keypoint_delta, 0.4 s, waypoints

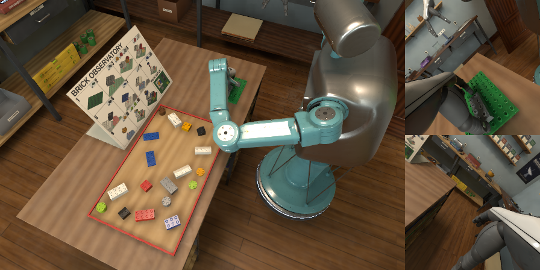R 358 683 1180, 0 100 0, -83 0 55, 96, tips 15 -12 123, 21 106 124, 4 106 125. L 126 852 826, 1 100 -1, -41 0 -91, 48, tips 16 -2 124, 15 -87 125, 6 -45 65. Base. Camera 888, 1 83 55, 100 -1 0

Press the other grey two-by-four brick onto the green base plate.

R500500500 L474467448507500492493501507t499499500i500496500m500501509
